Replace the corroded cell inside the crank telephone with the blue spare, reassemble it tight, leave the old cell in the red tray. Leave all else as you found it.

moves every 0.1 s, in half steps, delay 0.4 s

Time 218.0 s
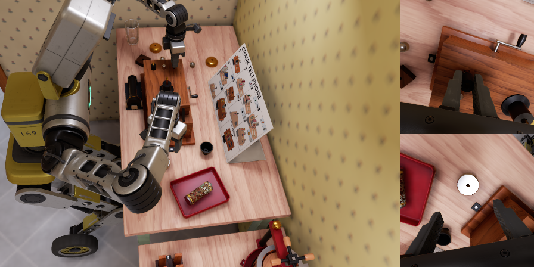C557 R497751398500600501413499550075e484684327 L499750488500600498524498403016e444697535

L503512501
L500506500
L500502500
L500502500
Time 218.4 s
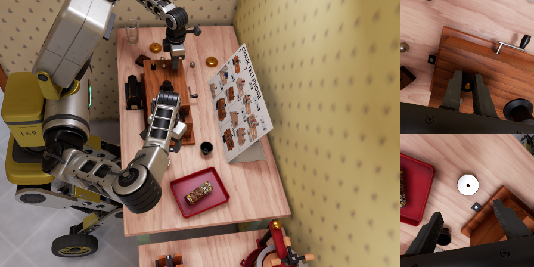C557 R497751398500600501413499550075e484684327 L499753488500600500524500403016e445698535

hold
hold
L500502500500500500517
hold
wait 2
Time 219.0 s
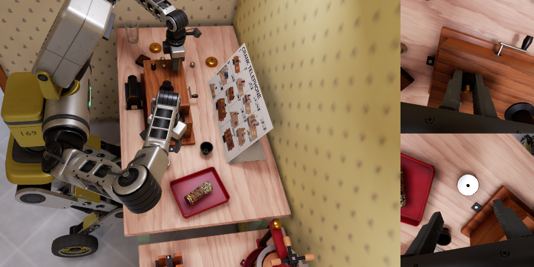C557 R497751398500600501413499550075e484684327 L500754488500600500524500403016e445698535

L500486500
L500462500e494480496
L506448504500500500540
L512452511500496500540
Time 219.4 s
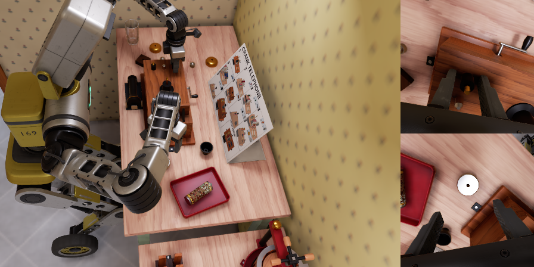C557 R497751398500600501413499550075e484685327 L500755488500600500524500403033e445698535

L525474526500492500540
L543502543500490500500
L558528555500488500500
L567544563500486500500
